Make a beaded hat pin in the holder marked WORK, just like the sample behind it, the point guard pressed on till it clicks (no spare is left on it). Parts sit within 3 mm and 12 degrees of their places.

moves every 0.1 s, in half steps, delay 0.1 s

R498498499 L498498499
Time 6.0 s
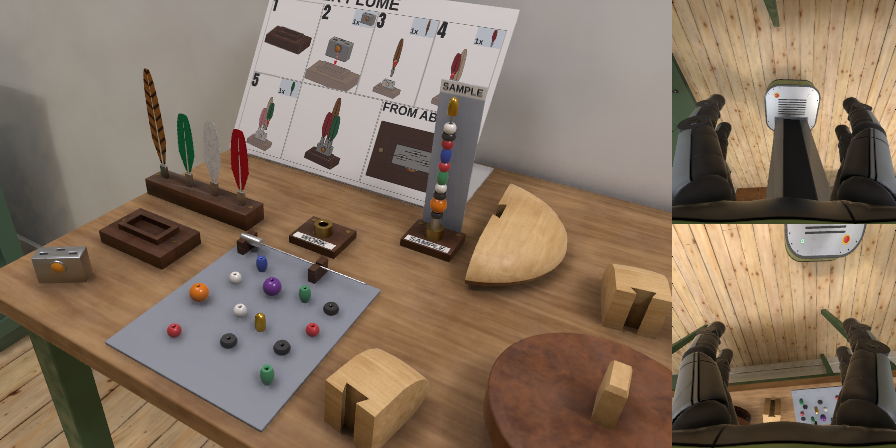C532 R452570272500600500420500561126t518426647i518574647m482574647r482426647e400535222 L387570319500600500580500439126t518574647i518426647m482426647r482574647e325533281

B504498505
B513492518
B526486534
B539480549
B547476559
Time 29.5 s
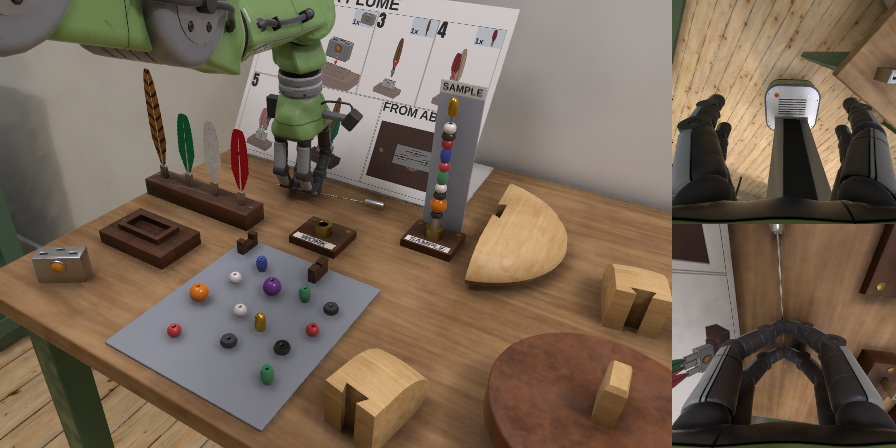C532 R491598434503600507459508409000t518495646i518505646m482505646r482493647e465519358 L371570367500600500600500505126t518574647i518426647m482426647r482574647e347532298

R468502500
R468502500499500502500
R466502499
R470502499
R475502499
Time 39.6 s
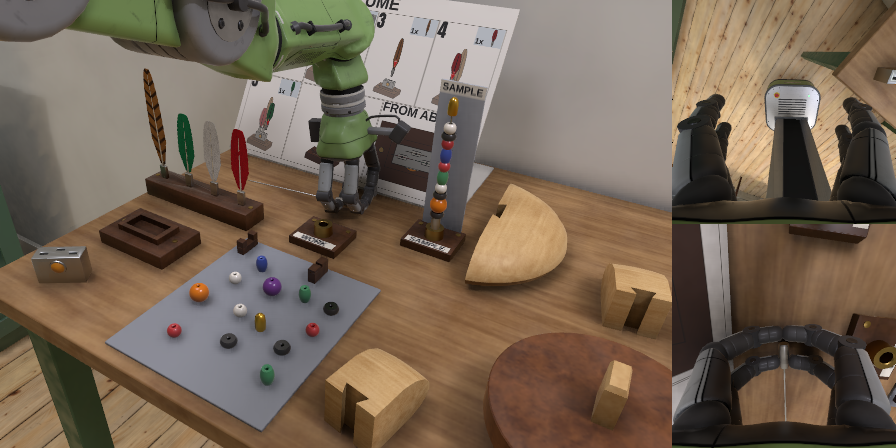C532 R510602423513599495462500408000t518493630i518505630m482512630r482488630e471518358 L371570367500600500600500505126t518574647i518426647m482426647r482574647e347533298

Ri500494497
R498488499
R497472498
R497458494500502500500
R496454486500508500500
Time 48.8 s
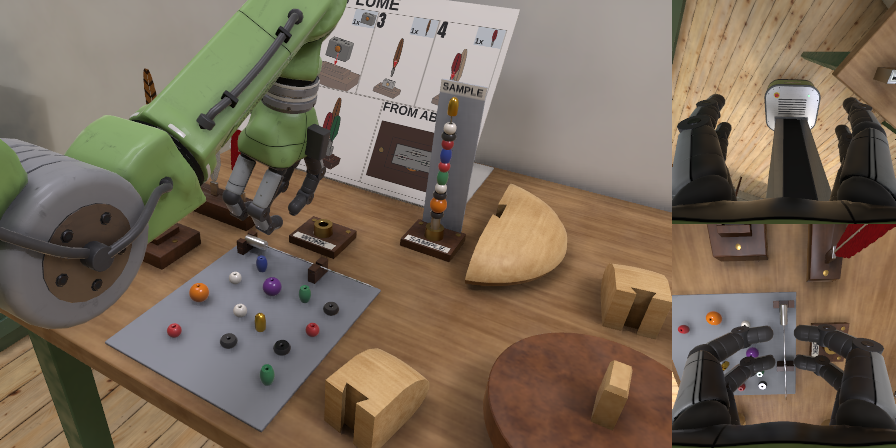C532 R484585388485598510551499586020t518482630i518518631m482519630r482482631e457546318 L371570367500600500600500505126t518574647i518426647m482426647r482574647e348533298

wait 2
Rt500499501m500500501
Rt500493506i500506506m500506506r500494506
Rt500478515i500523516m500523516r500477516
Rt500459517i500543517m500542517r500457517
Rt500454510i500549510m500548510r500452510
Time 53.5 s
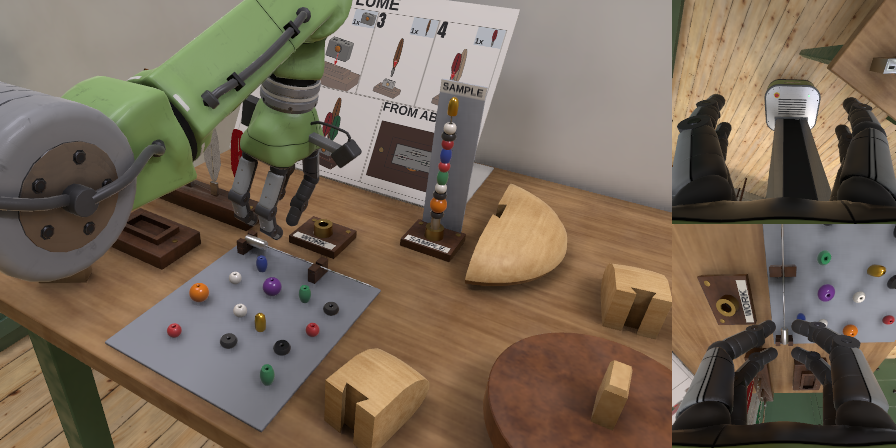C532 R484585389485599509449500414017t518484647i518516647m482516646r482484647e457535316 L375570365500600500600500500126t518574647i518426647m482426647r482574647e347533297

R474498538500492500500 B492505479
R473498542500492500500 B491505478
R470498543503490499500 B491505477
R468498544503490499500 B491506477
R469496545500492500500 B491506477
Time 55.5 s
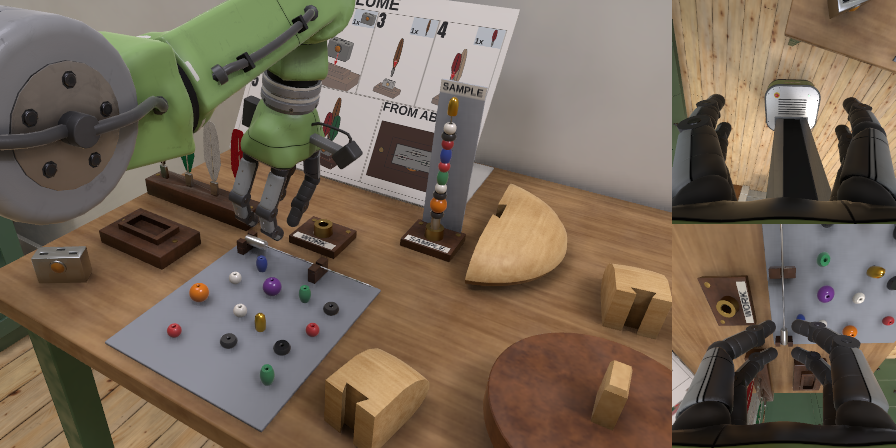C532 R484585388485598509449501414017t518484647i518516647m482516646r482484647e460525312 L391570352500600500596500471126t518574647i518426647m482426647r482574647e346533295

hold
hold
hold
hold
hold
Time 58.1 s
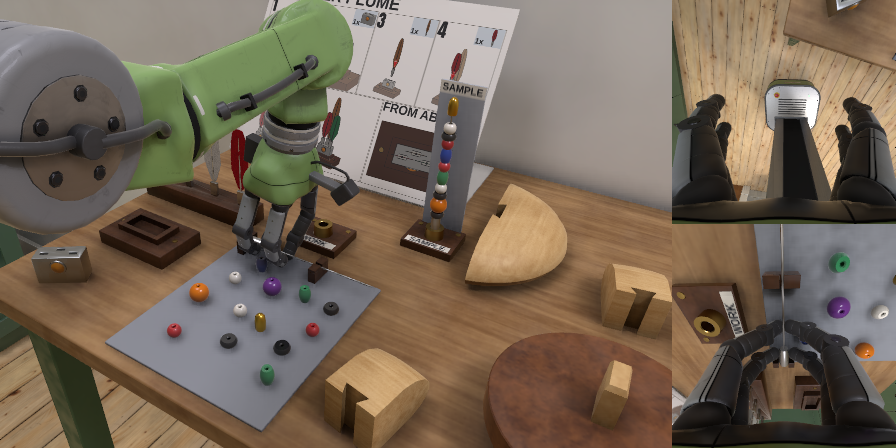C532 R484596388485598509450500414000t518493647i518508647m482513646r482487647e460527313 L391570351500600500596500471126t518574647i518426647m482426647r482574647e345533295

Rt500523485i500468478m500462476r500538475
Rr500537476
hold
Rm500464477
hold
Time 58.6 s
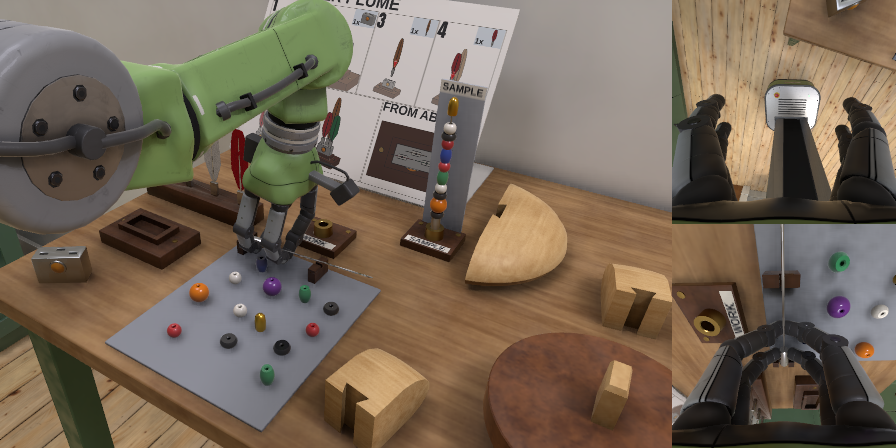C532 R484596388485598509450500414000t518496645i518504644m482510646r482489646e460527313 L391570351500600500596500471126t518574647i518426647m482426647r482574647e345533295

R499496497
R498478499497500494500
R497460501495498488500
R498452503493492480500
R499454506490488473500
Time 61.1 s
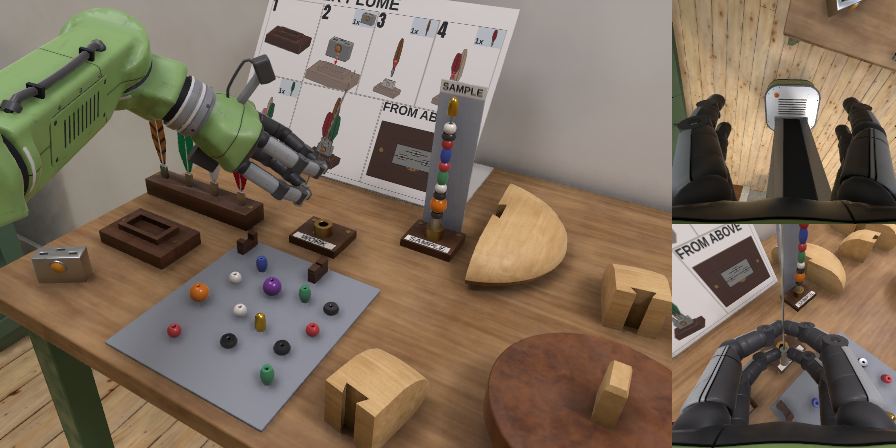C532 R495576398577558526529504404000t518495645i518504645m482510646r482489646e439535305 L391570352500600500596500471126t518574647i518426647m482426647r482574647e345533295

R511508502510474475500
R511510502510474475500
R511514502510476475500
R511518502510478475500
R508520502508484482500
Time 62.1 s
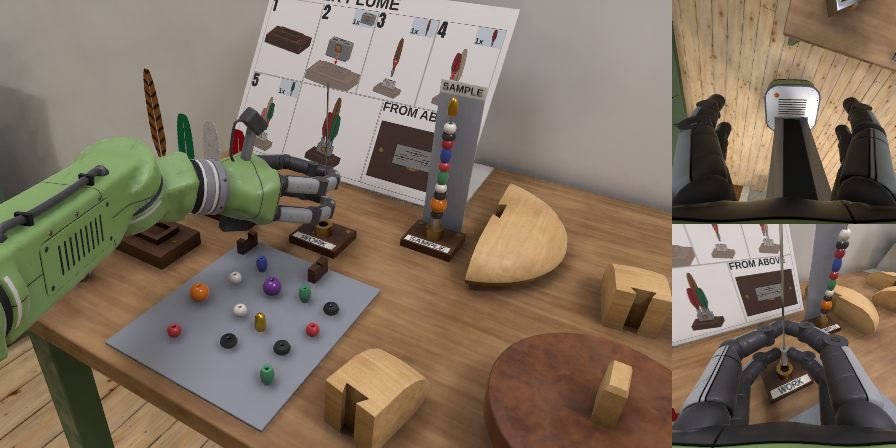C532 R499582401578528556558500419000t518495645i518504645m482510646r482489646e439546292 L391570352500600500596500471126t518574647i518426647m482426647r482574647e345533295

R498502496
R498508496
R497510498
R498508499
R499506497
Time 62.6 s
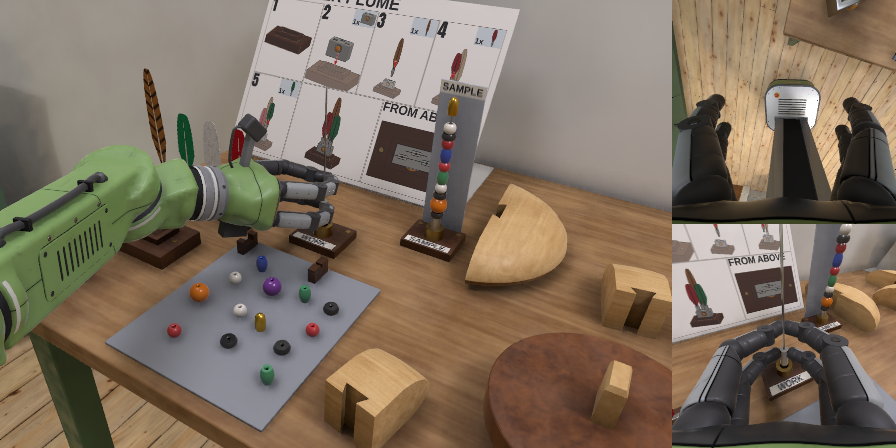C532 R499584401578528556558500419000t518495645i518504645m482510646r482489646e439546292 L391570351500600500596500471126t518574647i518426647m482426647r482574647e345533295

R499508497
R499508497
R499508497
R499510497
R498510499
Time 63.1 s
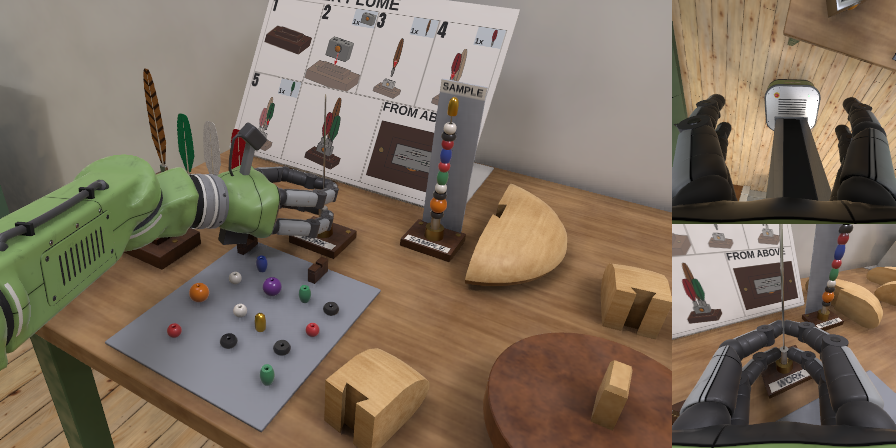C532 R499586401578528556558500419000t518495645i518504645m482510646r482489646e439547293 L391570352500600500596500471126t518574647i518426647m482426647r482574647e345533295

R498506499
hold
hold
Rt500518489i500473482m500468480r500533480
Rt500511495i500481490m500478489r500523489
Rt500485506i500511505m500505504r500496503
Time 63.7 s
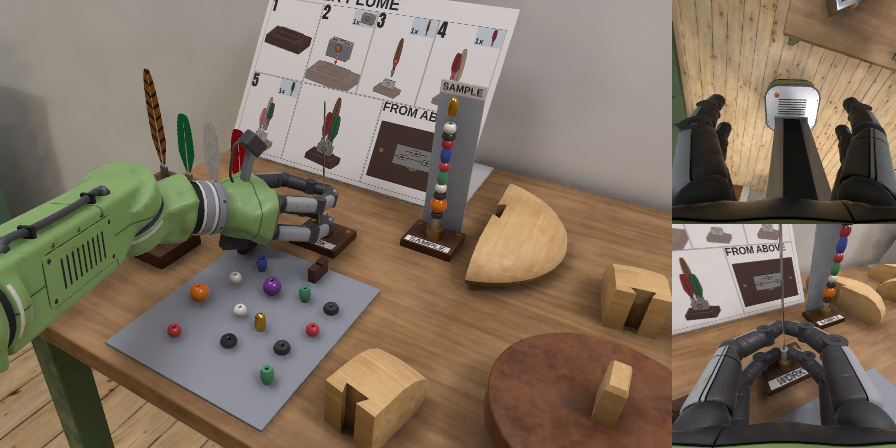C532 R499588401578528556558500419000t518495645i518504645m482510646r482489646e439547293 L391570352500600500596500471126t518574647i518426647m482426647r482574647e345533295

Rt500452506i500538508m500534506r500467506
Rt500441503i500562504m500554503r500447502
Rt500451497m500547500r500453500
Rt500473494i500538494m500537494r500463494
Rt500487496i500519495m500520495r500480495
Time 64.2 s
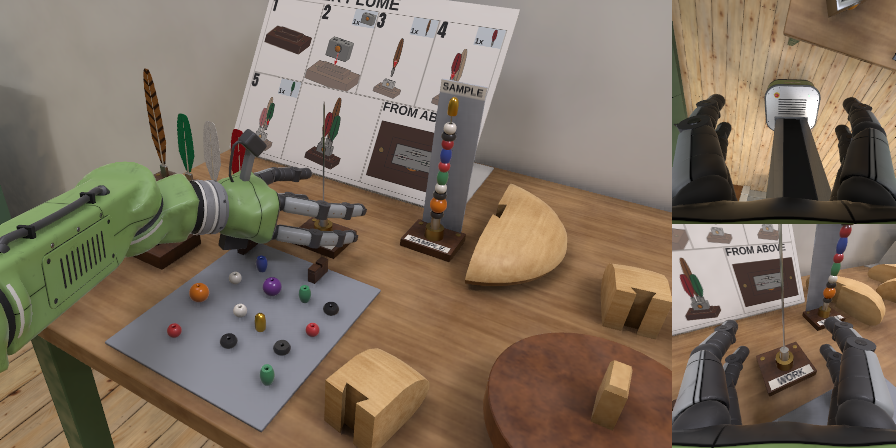C532 R499588401578528556558500419109t518435650i518560651m482558651r482442651e439547293 L391570352500600500596500471126t518574647i518426647m482426647r482574647e345533295

hold
Ri500505498m500505498
Rt500498499
hold
R498494492t500500499
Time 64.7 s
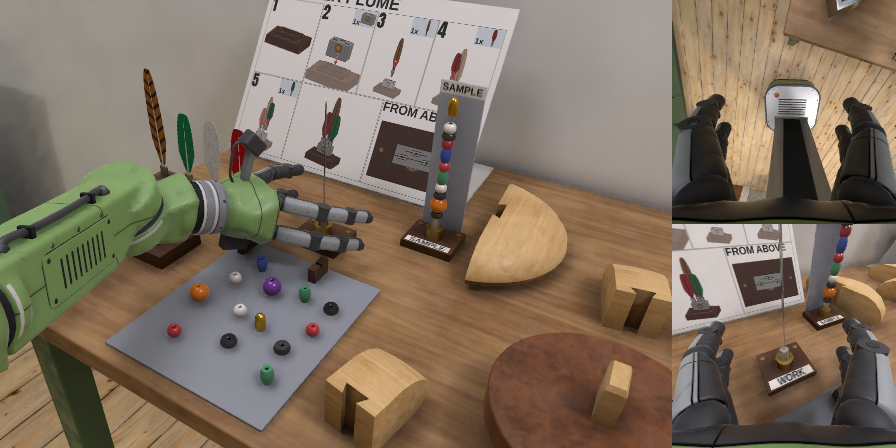C532 R499588401578528556558500419126t518426647i518574647m482574647r482426647e439547293 L391570352500600500596500471126t518574647i518426647m482426647r482574647e345533295

R491486479496498502500t500501500
R483476462492498509500t500506500i500495500m500495500r500504499
R474468441489498515500t500506500
R468472424486498520500t500509500i500491500m500491500r500508500
R467490414482496524500t500511500i500489500m500489500r500511500
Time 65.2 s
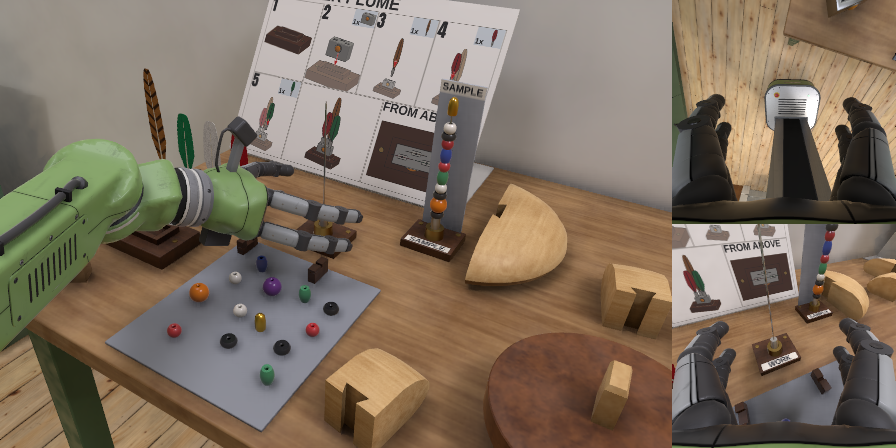C532 R494583391575538555560499420122t518431646i518569647m482569647r482431646e438547283 L391570352500600500596500471126t518574647i518426647m482426647r482574647e345533295

R468506412479496525500t500510500i500488500m500488500r500512500
R469518410478496526500t500507500i500489500m500489500r500512500
R469524413479496529500t500505500i500489500m500489500r500512500
R471524418480496527500t500505500i500488500m500488500r500512500
R474520425480498523500t500506500i500489498m500488498r500512498
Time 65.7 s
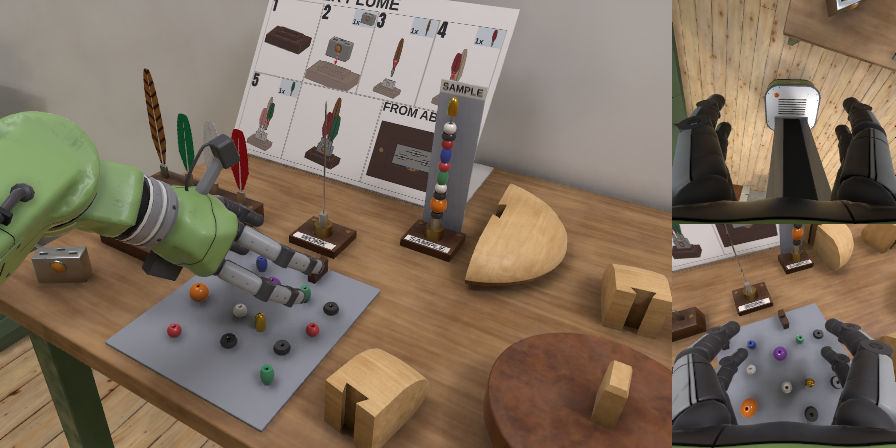C532 R486586370561561550563499422095t518443647i518554647m482554647r482446647e435545263 L391570351500600500596500471126t518574647i518426647m482426647r482574647e346533295

R479516437485498519500t500507500i500488493m500488493r500512492
R483514453488498516500t500508500i500488487m500488487r500513487
R490512466491500511500t500509498i500488486m500488486r500512486
R493506480494500506500t500509494i500489490m500490490r500511491
Rt500509491i500489495m500490495r500510496
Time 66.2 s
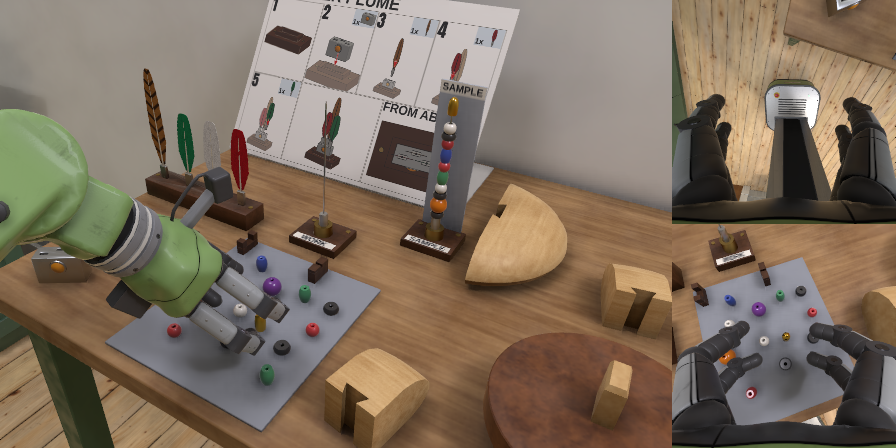C532 R480591355549577542565500424061t518456646i518533633m482532633r482468633e433543254 L391570351500600500596500471126t518574647i518426647m482426647r482574647e346533295

Rt500510488i500490499m500490499r500510499
Rt500511490i500495500m500495500r500506500
Rt500510493i500495500m500495500r500505500
R499498497t500508497i500496500m500496500r500504500
Rt500507499m500496500
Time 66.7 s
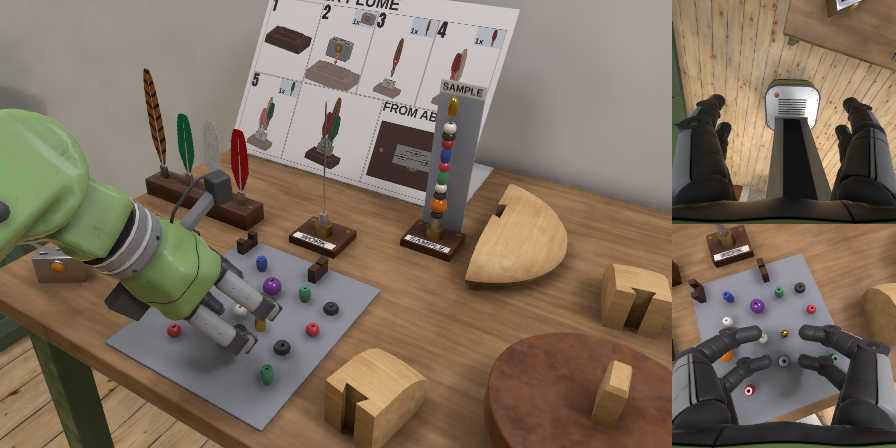C532 R480591354548577541565500424034t518472631i518522631m482522631r482479631e433542253 L391570352500600500596500471126t518574647i518426647m482426647r482574647e346533295

R500498496t500506500
Rt500505500
Rt500504500i500499500
Rt500501499i500496499m500497499r500503499
Ri500499500m500499500r500500499
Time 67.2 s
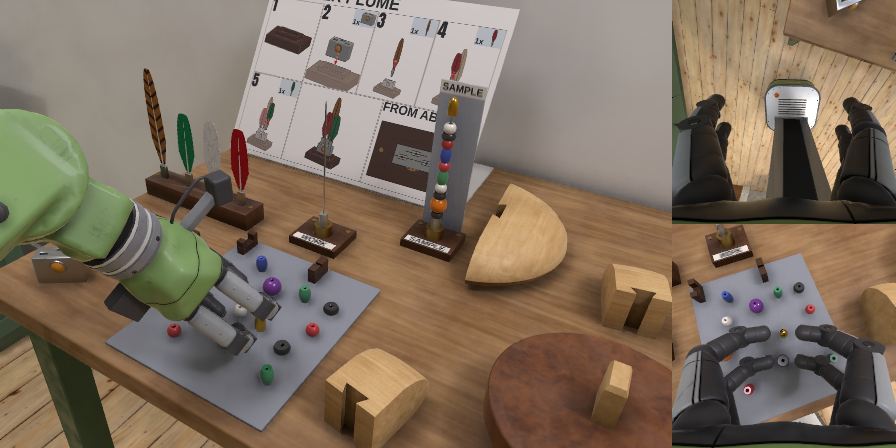C532 R480591354548577541565500424024t518480631i518519631m482519631r482481631e433542253 L391570351500600500596500471126t518574647i518426647m482426647r482574647e346533295

R500500500t500501500m500501500r500499500
R500510500m500501500r500499500
R497522501i500501500
R497524501
R499520502500500500500
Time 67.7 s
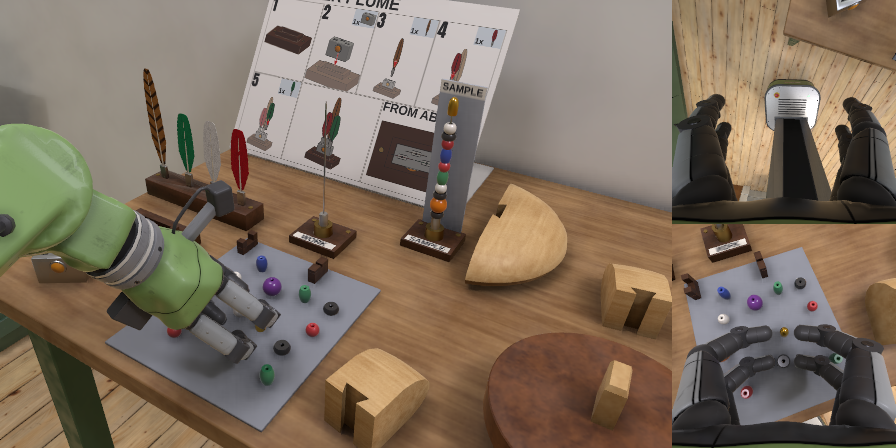C532 R480594354548578541565500424021t518481631i518518631m482519631r482481630e433543253 L391570351500600500596500471126t518574647i518426647m482426647r482574647e346533295

R498516499
R499510497
R499504497
hold
hold
Rt500505500i500496500m500496501r500504501
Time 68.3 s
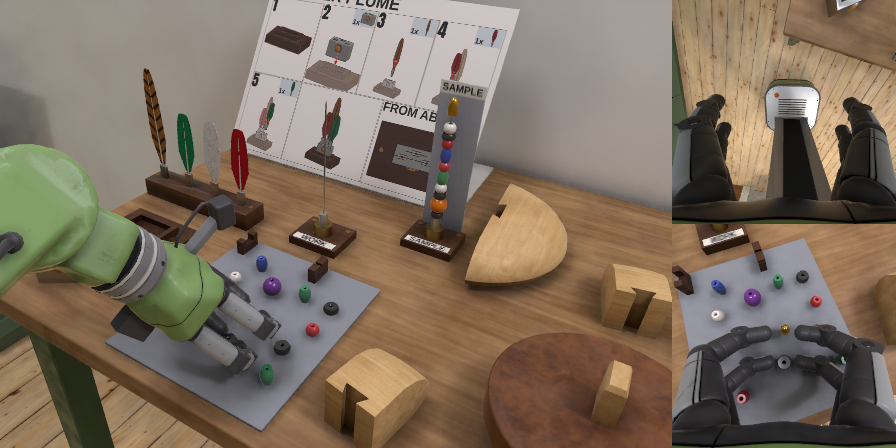C532 R480598355548578541565500424021t518481631i518518631m482518630r482482630e433544254 L391570351500600500596500471126t518574647i518426647m482426647r482574647e346533295

Ri500495500
Rt500505500i500495500m500495500r500505500
Rt500503500i500495500m500495500r500505500
Rt500503500i500495500m500499500r500501500
Rt500503500i500495500
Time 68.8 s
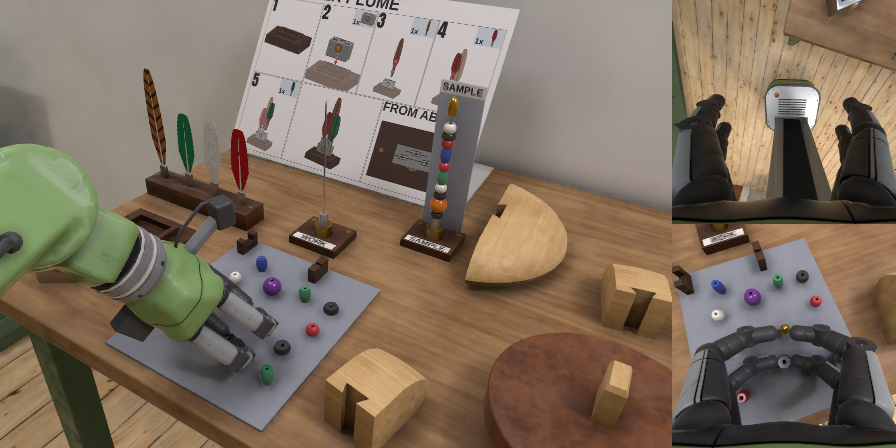C532 R480598354548578541565500424010t518487631i518513631m482515631r482485631e433544254 L391570351500600500596500471126t518574647i518426647m482426647r482574647e346533295

Rt500504500i500495500
Rt500504500i500495500
Rt500504500i500495500
Rt500504500
Rt500504500
Rt500501498i500497497m500496498r500504498
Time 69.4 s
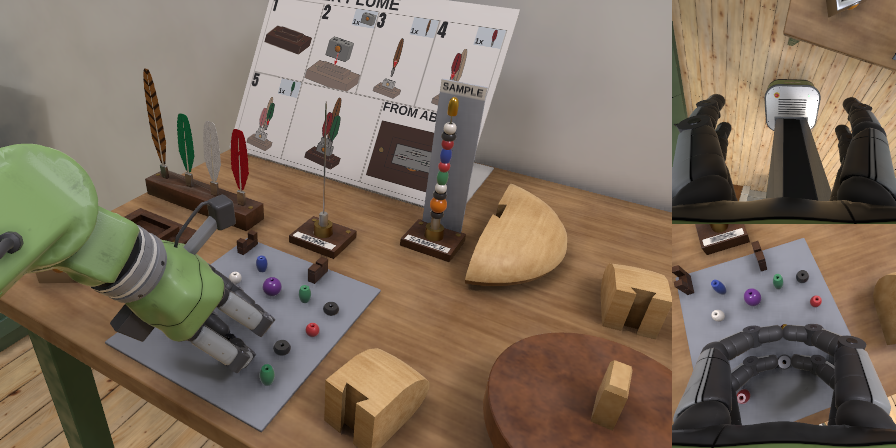C532 R480598354548578541565500424000t518493631i518506632m482515631r482485631e433544254 L391570351500600500596500471126t518574647i518426647m482426647r482574647e346533295

Rt500502497i500493496m500493497r500507497
Ri500493496
Ri500494496
hold
Rt500503498
R498494499i500495497
R498474499
R501450503m500494497
R506428510
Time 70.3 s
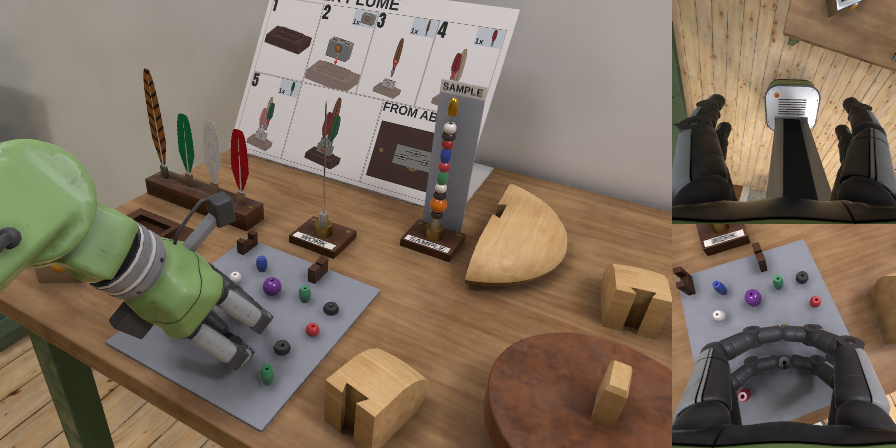C532 R480596355548578541565500424000t518493630i518504630m482514630r482486630e433543254 L391570352500600500596500471126t518574647i518426647m482426647r482574647e346533295

R511416525
R521416547
R529420565
R532426572
R533428575
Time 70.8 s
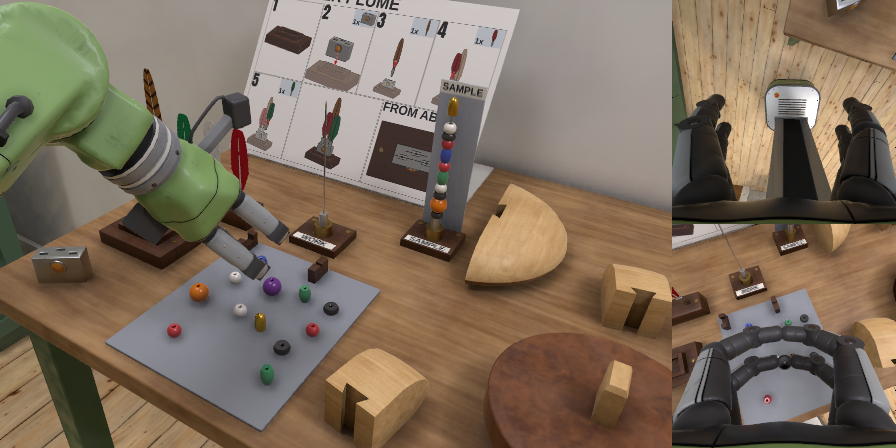C532 R484577362548577541565500424000t518493630i518504630m482514630r482486630e436539265 L391570351500600500596500471126t518574647i518426647m482426647r482574647e346533295

R533428575
R532428572
R532426572
R533432575
R533448575
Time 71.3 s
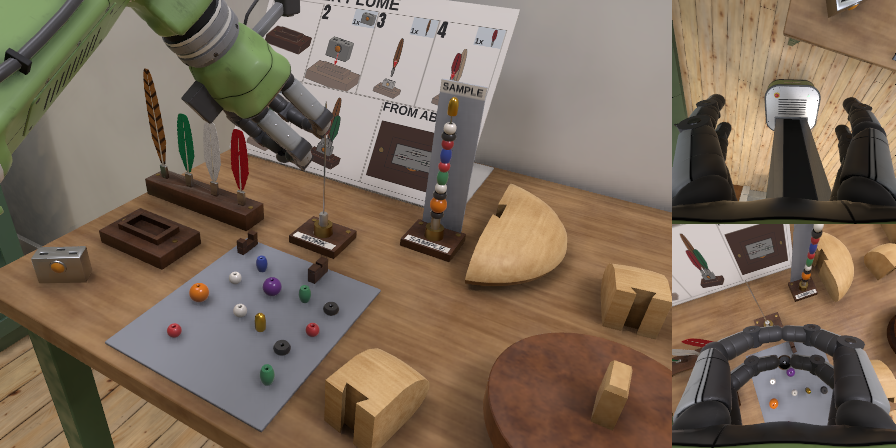C532 R494556385548578541565500424000t518493630i518504630m482514630r482486630e443531288 L391570352500600500596500471126t518574647i518426647m482426647r482574647e346533295

R532466569
R526484559
R520494546
R513500529
R507500516
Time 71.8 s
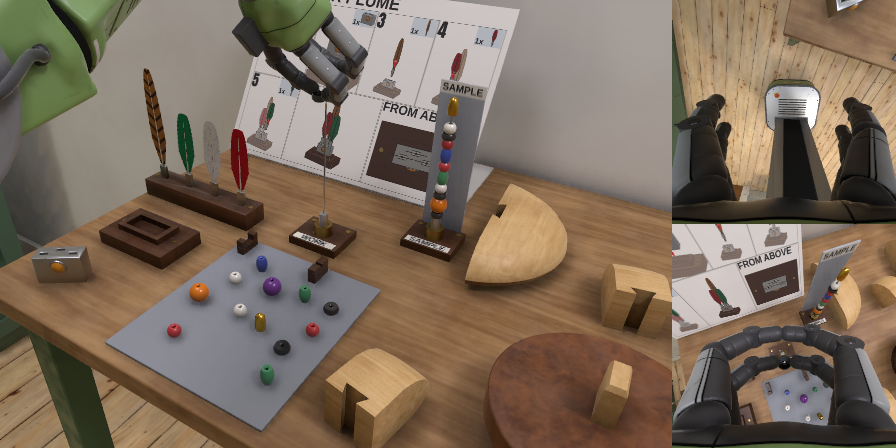C532 R502549403548578540565499424000t518493630i518504630m482514630r482486630e449521306 L391570352500600500596500471126t518574647i518426647m482426647r482574647e345533295

R501500505
hold
hold
hold
hold
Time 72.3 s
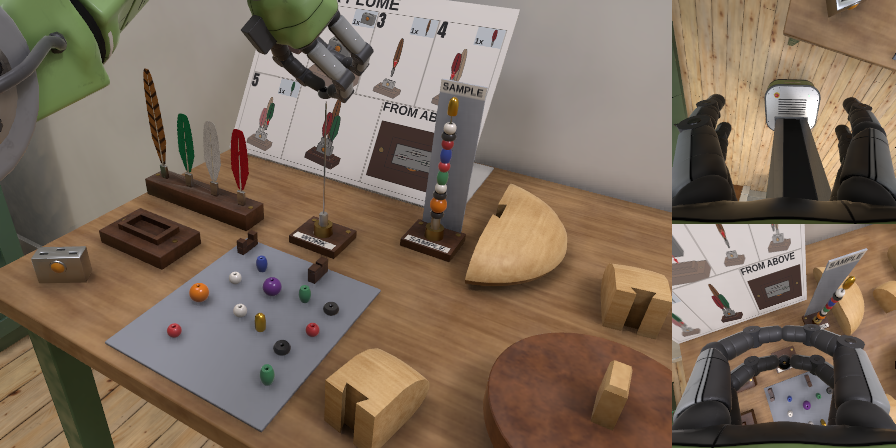C532 R503549405548578541565500424000t518493630i518504630m482514630r482486630e450520308 L391570351500600500596500471126t518574647i518426647m482426647r482574647e345533295

R498500499
R498500499
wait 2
R499504497
R499508497
R499512497
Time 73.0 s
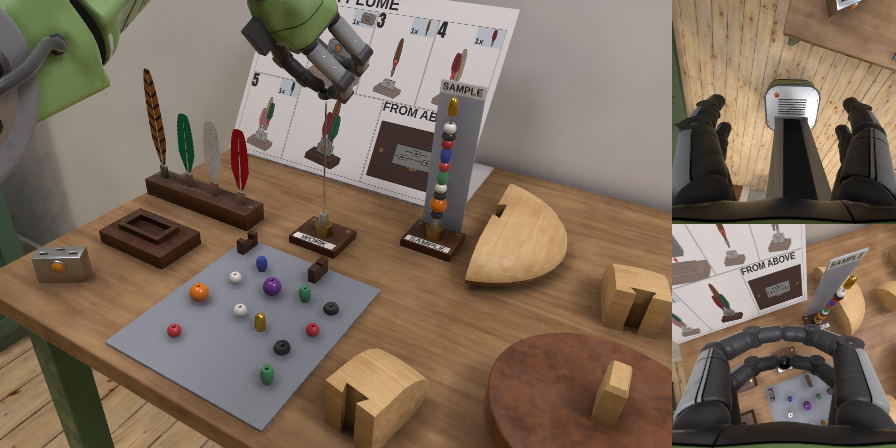C532 R503549405548578541565500424000t518493630i518504630m482514630r482486630e450521308 L391570352500600500596500471126t518574647i518426647m482426647r482574647e345533295

R499518497
R499530497
R499544497
R499560497
R499572497
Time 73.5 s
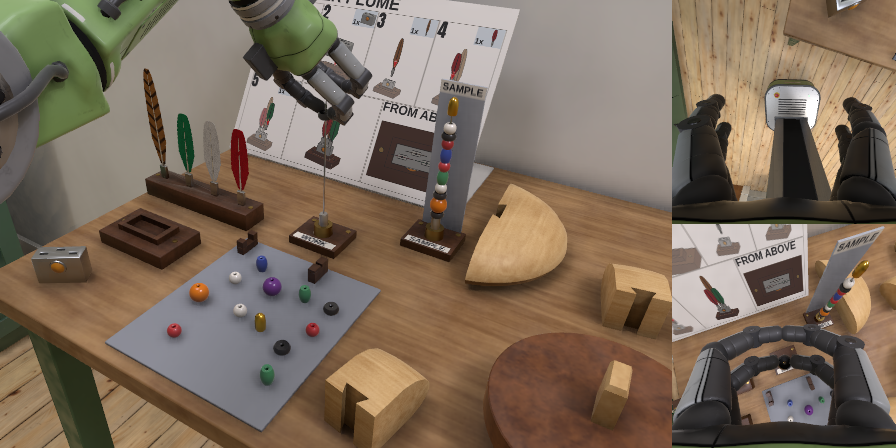C532 R503555405548578541565500424000t518493630i518504630m482514630r482486630e450523307 L391570352500600500596500471126t518574647i518426647m482426647r482574647e345533295

R499568497
R498558499
R497540498
R498524496
R499510497
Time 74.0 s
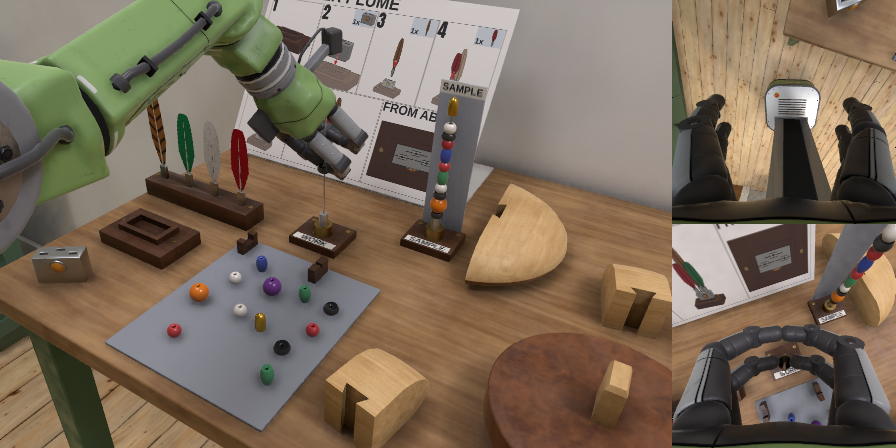C532 R503573405548578541565500424000t518493630i518504630m482514630r482486630e449529306 L391570352500600500596500471126t518574647i518426647m482426647r482574647e345533295

hold
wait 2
Rt500499499i500500499m500497498r500502498
Rt500491500i500510500m500503499r500497499
Rt500487502i500516501m500507500r500493500
Rt500488502i500516501m500508501r500492501
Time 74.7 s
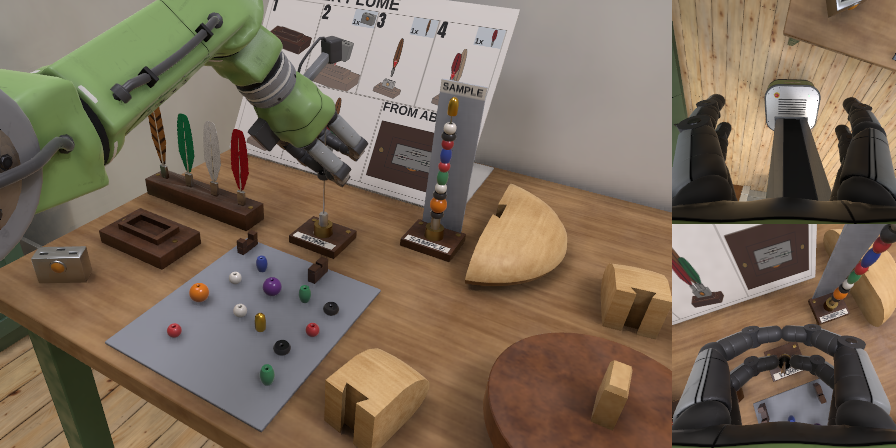C532 R503575405548578541565500424000t518492630i518505630m482514630r482486630e449529306 L391570352500600500596500471126t518574647i518426647m482426647r482574647e345533295

Rt500493501i500510501m500506501r500494501
Rt500497499
hold
hold
hold
R496498495
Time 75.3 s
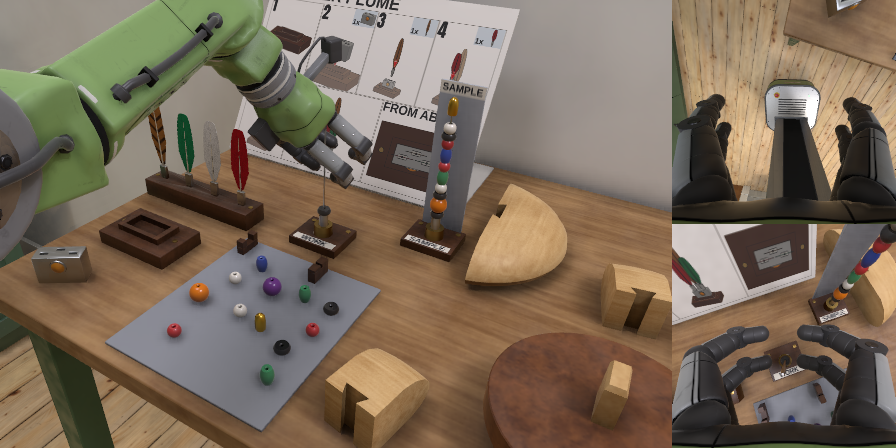C532 R503575405548578541565500424027t518478630i518521631m482522631r482478631e449529306 L391570352500600500596500471126t518574647i518426647m482426647r482574647e345533295

R485498487
R471498474
R454500460
R440504447
R435518437
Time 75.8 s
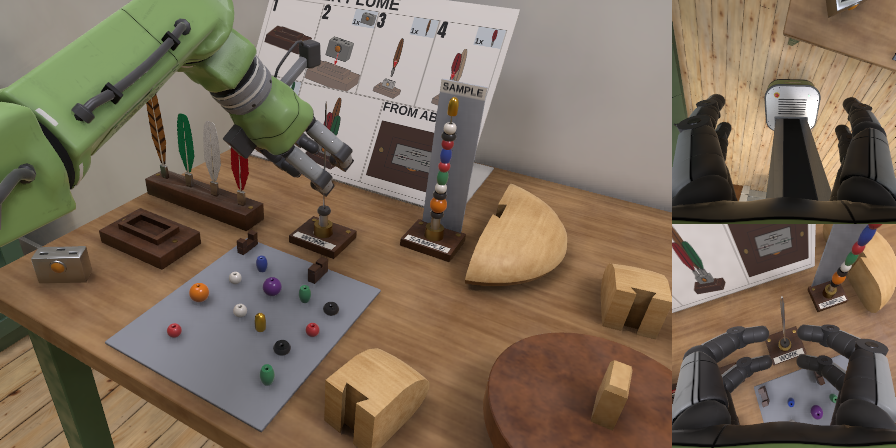C532 R496575399548578541565500424027t518478630i518521631m482522631r482478631e446532300 L391570352500600500596500471126t518574647i518426647m482426647r482574647e345533295

R434530434
R435540432e471522430
R439544434e476518433
R445542440e480518438
R450536446e484516447
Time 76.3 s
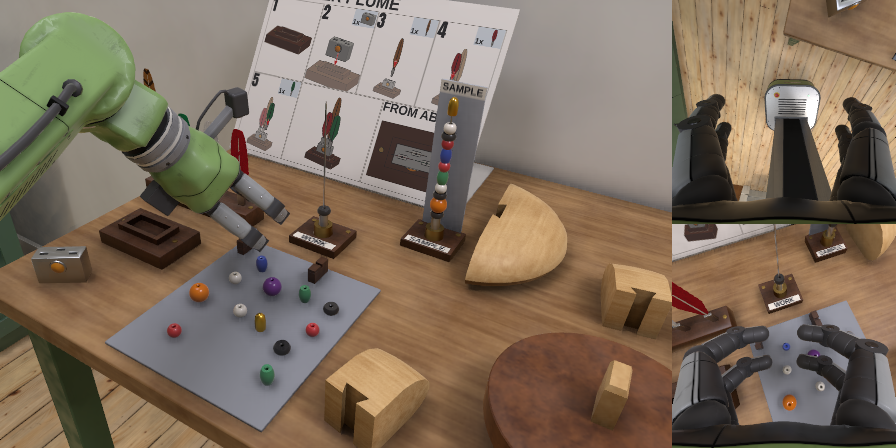C532 R479584381548577541565500424027t518478630i518521631m482522631r482478631e438539281 L391570351500600500596500471126t518574647i518426647m482426647r482574647e346533295

R458528457e490510457
R467522465
R477516475
R486510485
R493504492
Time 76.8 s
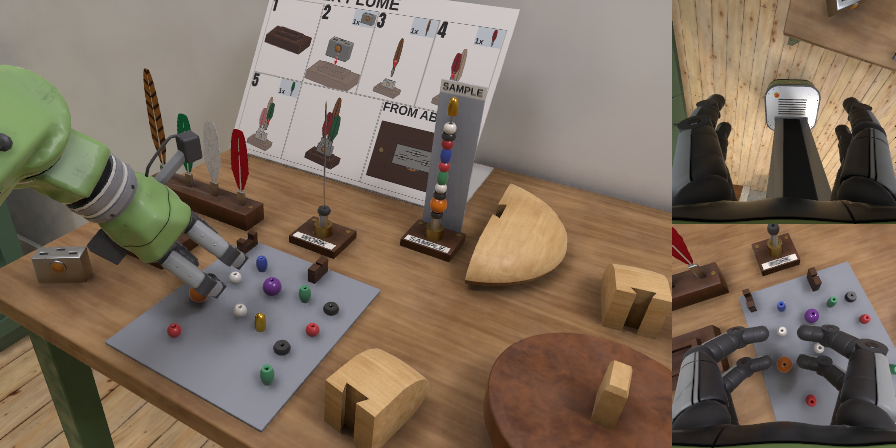C532 R470591372548577541565500424027t518478630i518521631m482522631r482478631e435542270 L391570351500600500596500471126t518574647i518426647m482426647r482574647e346533295

hold
hold
hold
R498512499
R498524499
R498524499
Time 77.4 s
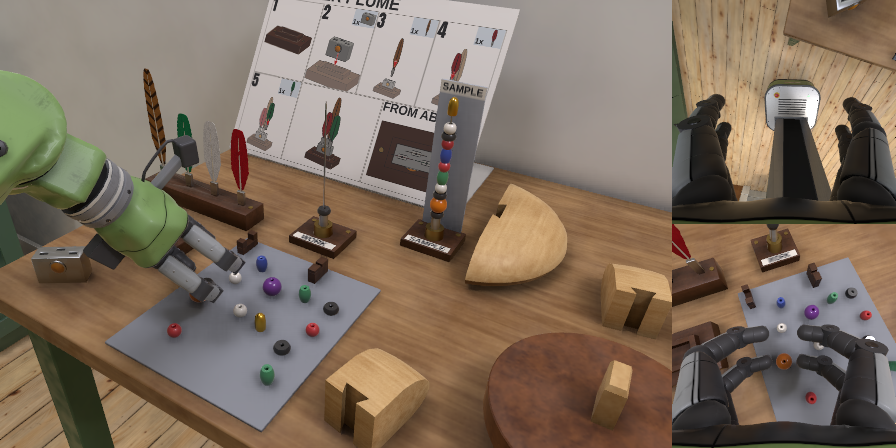C532 R469592371548578541565500424027t518478630i518521631m482522631r482478631e435542269 L391570351500600500596500471126t518574647i518426647m482426647r482574647e346533295

R498520499t500504500i500497500m500497500r500503500
R499514497t500506500i500495500m500495500r500505500
R499510497i500495500m500495500
Ri500495500m500495500r500505500
Rt500502500i500495500m500499500r500501500
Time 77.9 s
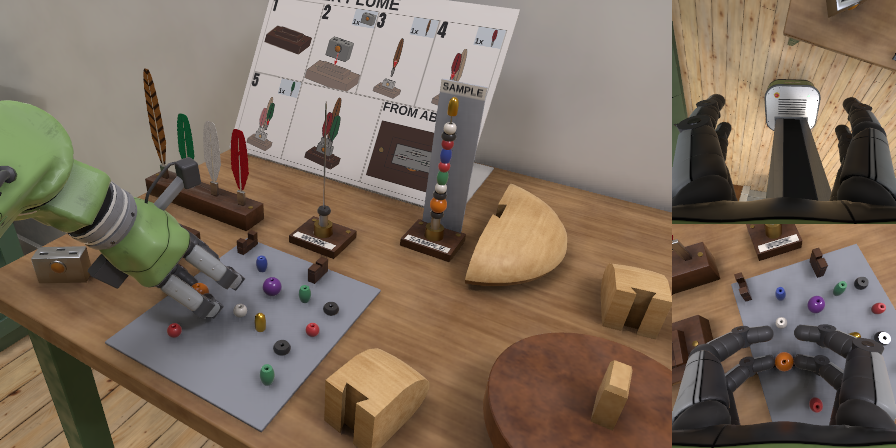C532 R469597372548578541565500424018t518483630i518517631m482518631r482482631e435544269 L391570352500600500596500471126t518574647i518426647m482426647r482574647e346533295

Rt500502500i500495500r500499500
Rt500503500i500495500r500499500
Rt500503500i500495500
Rt500504500i500495500
R500494500i500495500
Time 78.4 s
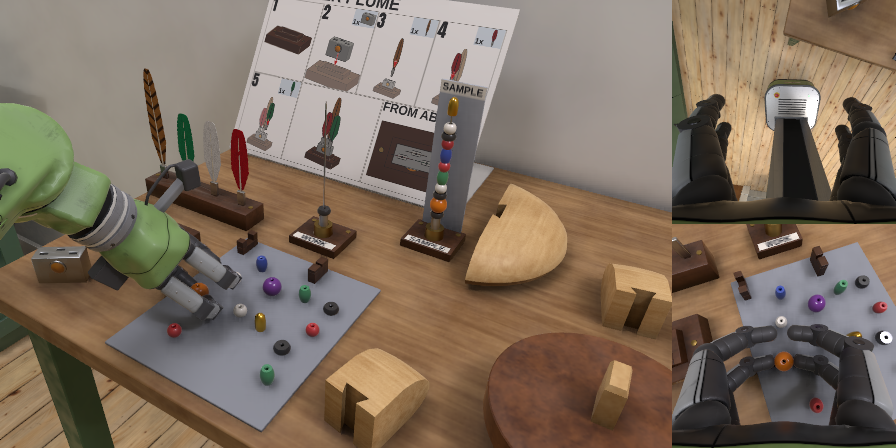C532 R469598371548578541565500424008t518487631i518511631m482518631r482481631e435544269 L391570352500600500596500471126t518574647i518426647m482426647r482574647e346533295

R500476500t500503500i500495500
R500456500t500503500
R505436503t500503500
R515422511t500503500
R527416525t500503500
